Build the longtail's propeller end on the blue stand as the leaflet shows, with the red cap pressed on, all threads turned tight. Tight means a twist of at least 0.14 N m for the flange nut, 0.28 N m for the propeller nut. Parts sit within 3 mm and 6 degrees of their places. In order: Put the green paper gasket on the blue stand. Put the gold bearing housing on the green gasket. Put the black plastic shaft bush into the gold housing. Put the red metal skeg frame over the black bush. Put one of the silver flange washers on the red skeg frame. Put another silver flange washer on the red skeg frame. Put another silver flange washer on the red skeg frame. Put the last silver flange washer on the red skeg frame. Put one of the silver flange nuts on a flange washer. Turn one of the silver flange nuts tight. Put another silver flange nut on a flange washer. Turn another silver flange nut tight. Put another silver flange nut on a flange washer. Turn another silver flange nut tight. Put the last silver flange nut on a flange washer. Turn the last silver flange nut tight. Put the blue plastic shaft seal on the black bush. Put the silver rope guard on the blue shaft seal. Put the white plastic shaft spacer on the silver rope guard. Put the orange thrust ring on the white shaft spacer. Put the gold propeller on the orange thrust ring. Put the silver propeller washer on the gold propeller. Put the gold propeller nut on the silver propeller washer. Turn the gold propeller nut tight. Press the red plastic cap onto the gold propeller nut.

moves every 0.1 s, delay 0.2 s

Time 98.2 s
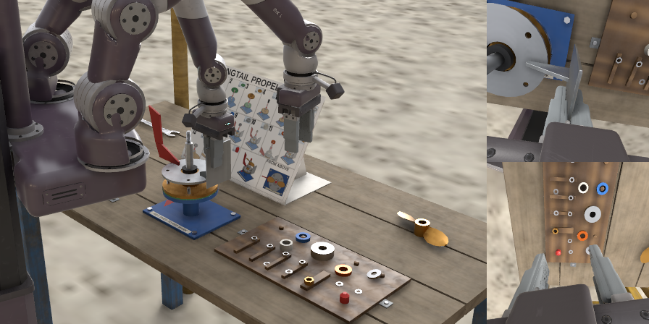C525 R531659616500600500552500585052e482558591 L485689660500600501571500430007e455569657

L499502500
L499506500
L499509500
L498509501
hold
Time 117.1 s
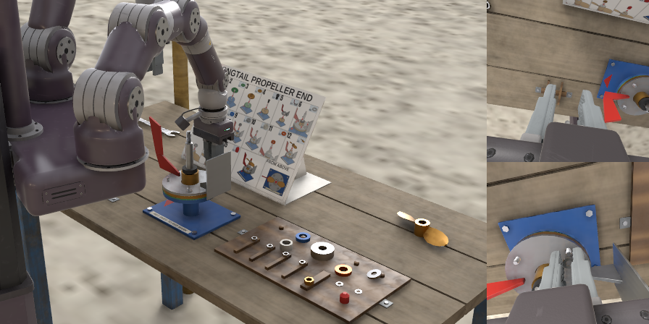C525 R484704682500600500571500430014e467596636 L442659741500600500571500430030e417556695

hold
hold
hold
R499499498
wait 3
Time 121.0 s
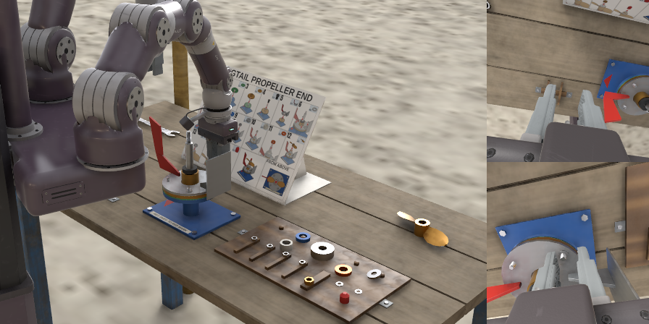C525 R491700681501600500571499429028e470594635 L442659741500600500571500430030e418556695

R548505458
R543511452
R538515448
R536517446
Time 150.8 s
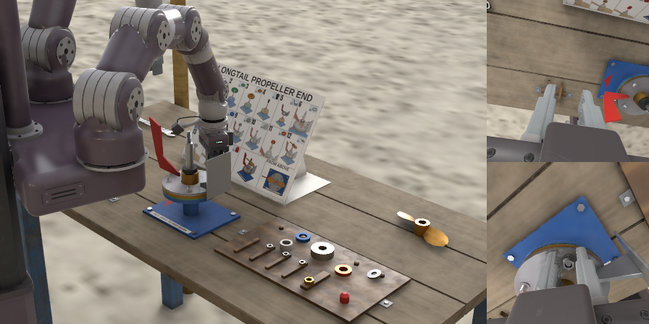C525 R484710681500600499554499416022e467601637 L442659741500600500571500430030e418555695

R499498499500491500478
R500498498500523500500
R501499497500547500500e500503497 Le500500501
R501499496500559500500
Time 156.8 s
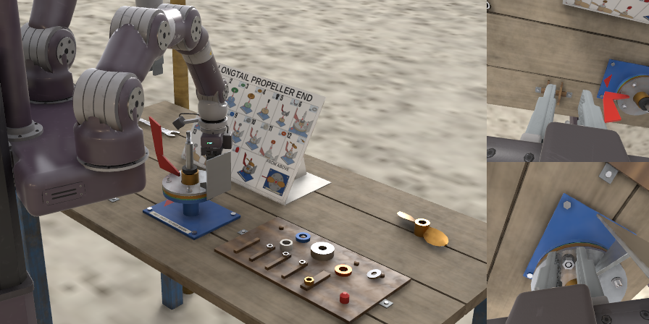C525 R484710681500600499523499403022e467601637 L442659741500600500571500430030e418555695

R498499501500444500500
R499499500500465500500
R500499499500491500478
R500499498500522500500
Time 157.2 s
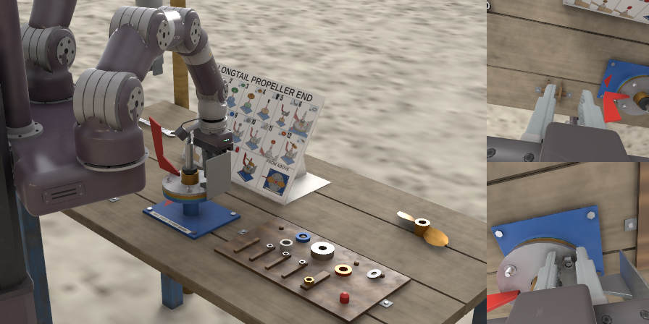C525 R484710682500600499577499436022e467602637 L442659741500600500571500430030e418555695

R500499497500547500500
R501499496500559500500
R500499495500561500500
R499499495500560500500
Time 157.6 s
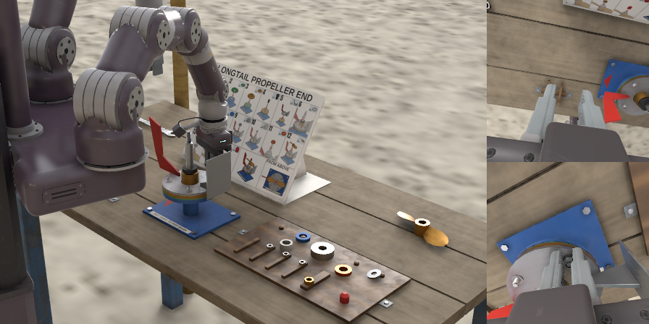C525 R484710681500600499531499405014e467601637 L442659741500600500571500430030e418555695

R499500496500560500500
R498500496500560500500
R498500496500556500500
R498499497500536500500
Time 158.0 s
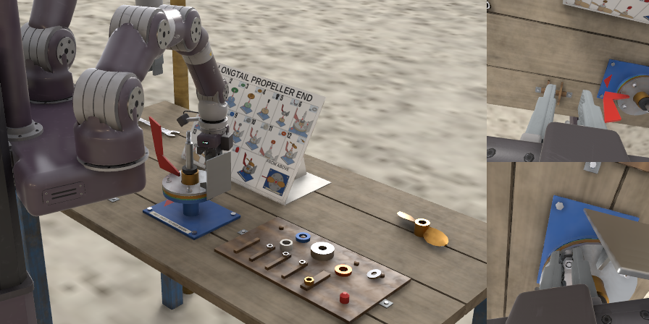C525 R484710680500600499446500416014e467601637 L442659741500600500571500430030e418555695

R499499498500510500510
R500499499500478500509
R501499500500453500500
R501499501500441500500
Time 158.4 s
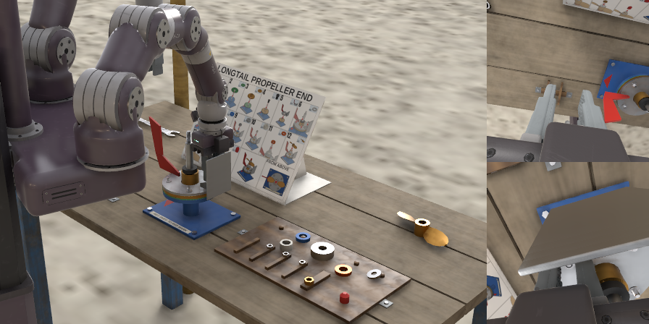C525 R484710680500600499439499421023e467600636 L442659741500600500571500430030e418555695

R501499502500439500500
R500499502500440500500
R499499501500440500500
R499499501500439500500
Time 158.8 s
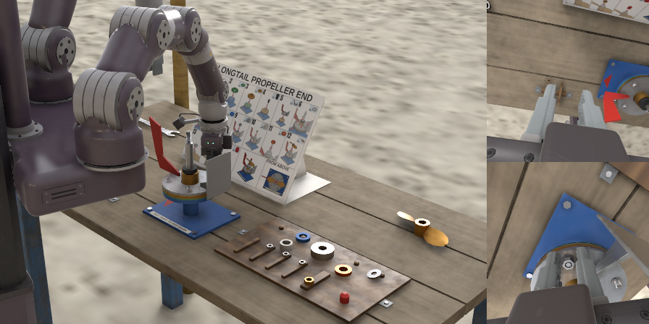C525 R484710681500600499523499403023e467601637 L442659741500600500571500430030e418555695

R499499501500443500500
R499499500500464500500
R499499499501491500477
R500499498501523500500
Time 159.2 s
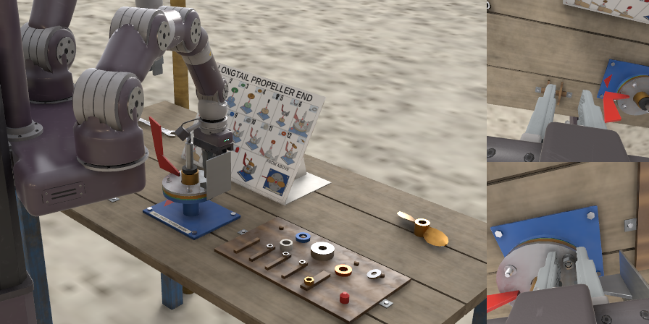C525 R484710682500600499577499437023e467602637 L442659741500600500571500430030e418555695

R501499497500547500500
R501499496500559500500
R500499495500561500500
R500499495500561500500
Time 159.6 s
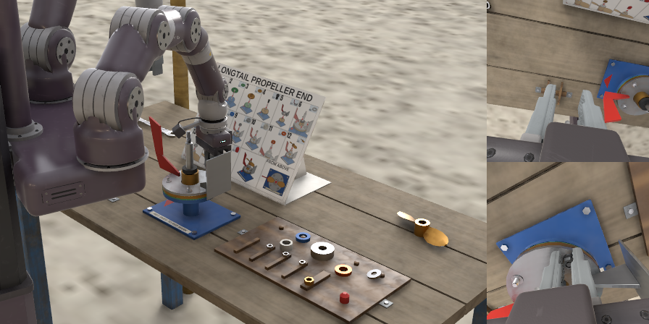C525 R484710681500600499532499405014e467601637 L442659741500600500571500430030e418555695

R499499496500560501500
R498499496500560501500
R498499496500556500500
R498499497500536500500
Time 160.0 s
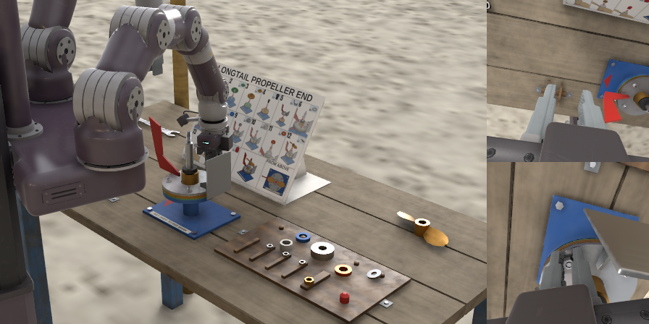C525 R484710680500600499446499416014e467601637 L442659741500600500571500430030e418555695

R499499498500509500510
R500499499500477500508
R501499500500453500500
R501499501500442500500
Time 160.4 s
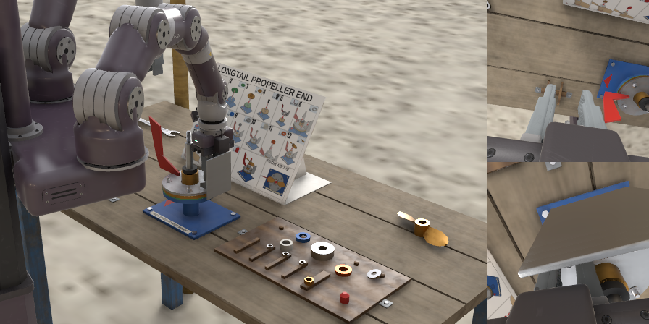C525 R483710680500600499432500426022e467600637 L442659741500600500571500430030e418555695

R501499501500440500500
R500499502500439500500
R500499502500439500500
R499499501500440500500
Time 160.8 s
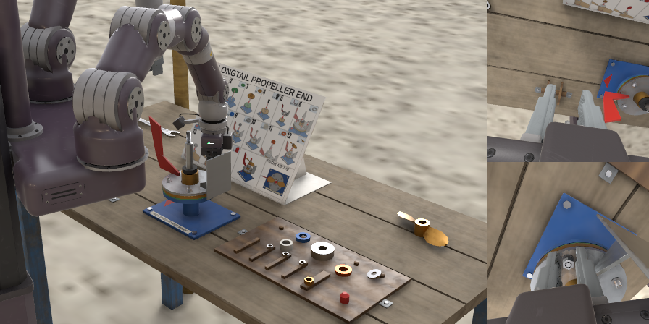C525 R484710681500600499524499403022e467601637 L442659741500600500571500430030e418555695

R498499500501444500500
R498499500501464500500
R499499499500491500478
R501499498500523500500
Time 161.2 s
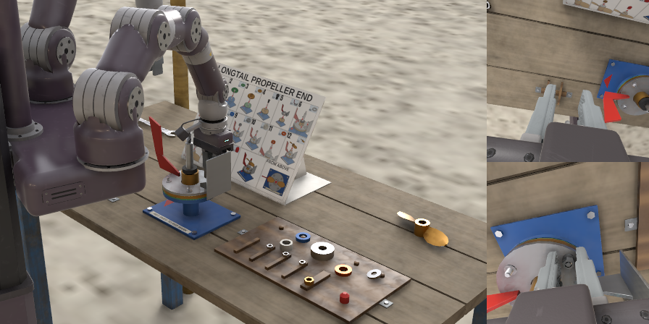C525 R483710682500600500577500436022e467601637 L442659741500600500571500430030e418555695

R502499497500547500500
R501499496500558500500
R501499496500561500500
R500499496500561500500e499502497 Le500500501
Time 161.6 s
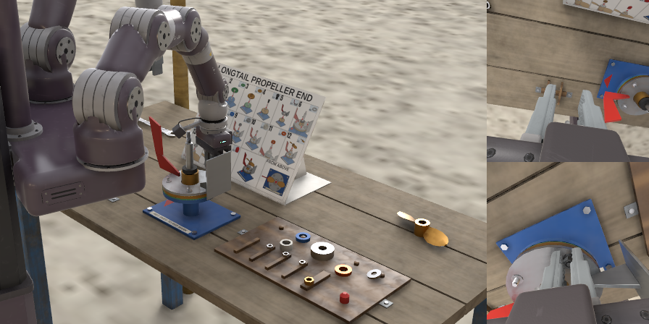C525 R484710681500600499532500405012e467601637 L442659741500600500571500430030e418555695

R500499496500560500500
R499499496500560500500
R498499496500557500500
R499499497500536500500
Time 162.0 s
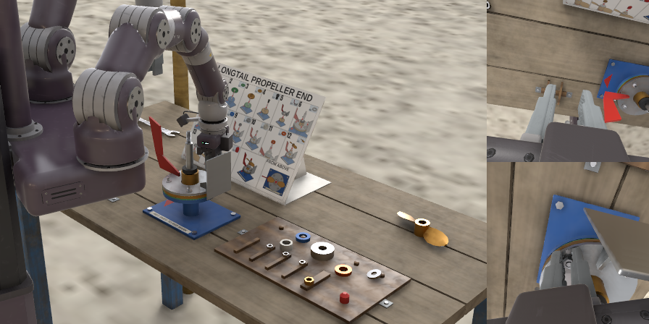C525 R484711680500600500446500416012e467601636 L442659741500600500571500430030e418555695

R499499498500509500510
R500499499500478500500
R501499499500453500500
R501499500500441500500
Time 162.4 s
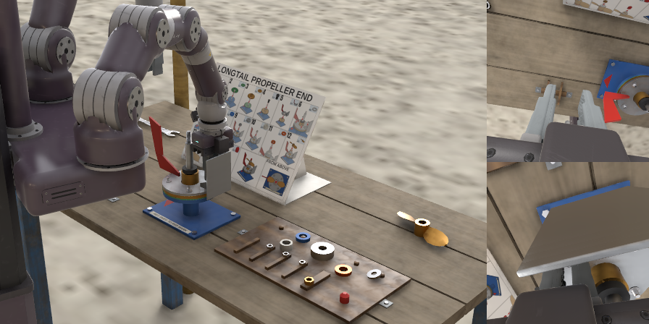C525 R484710680500600500439500421022e467601636 L442659741500600500571500430030e418555695

R501499501500440500500
R500499502500440499500
R500499502500439499500
R499499502500439500500
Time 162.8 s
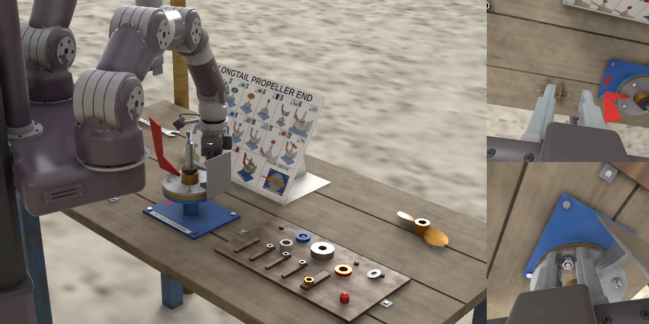C525 R484711681500600499512499401022e467601637 L442659741500600500571500430030e418555695

R498499501500444500500
R499499500500465500500
R499499499500491500478
R500499497500522500500
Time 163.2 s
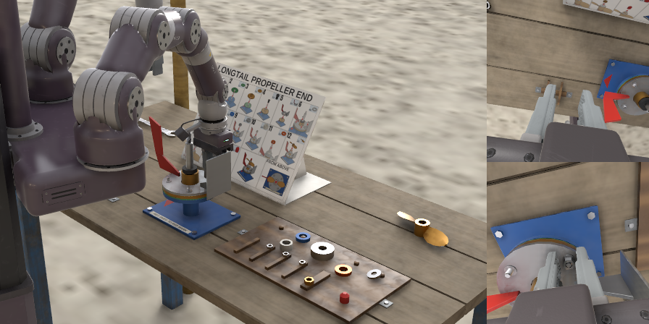C525 R484711682500600499577499436020e467602637 L442659741500600500571500430030e418555695

R501499496500547500500
R501499495500559500500
R500499495500561500500
R499499495500561500500
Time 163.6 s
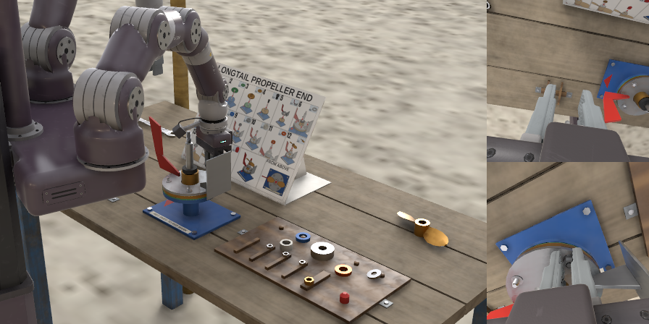C525 R484711681500600499532499405014e467602637 L442659741500600500571500430030e418555695

R498499496500560500500
R498499496500560500500
R497499496500556500500
R498499497500536500500
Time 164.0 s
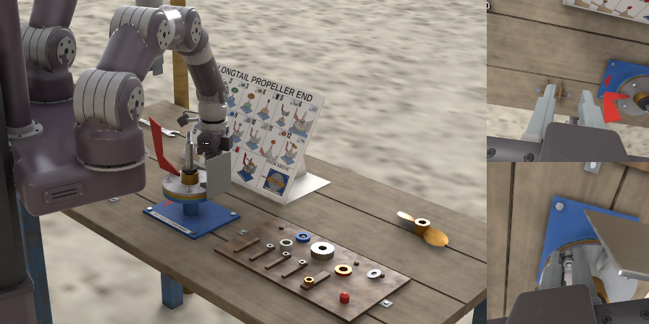C525 R484711680500600499438499422014e467601637 L442659741500600500571500430030e418555695

hold
R499499499500502500500
hold
hold
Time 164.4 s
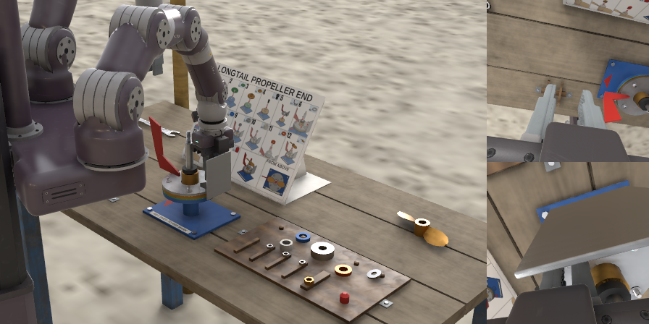C525 R484711680501600499422500437014e467601637 L442659741500600500571500430030e418555695

R500499499501475500510
R501499500500451501509
R501499501500441500500
R501499502500440500500
R500499501500439500500
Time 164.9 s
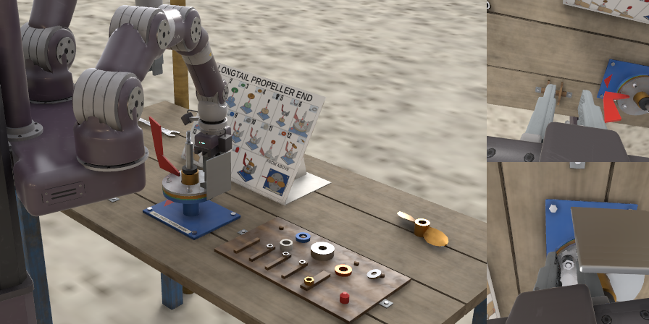C525 R484711680500600499479499402023e467601637 L442659741500600500571500430030e418555695

R499499501500439500500
R499499501500439500500
R499499501500444500500
R499499500500465500500
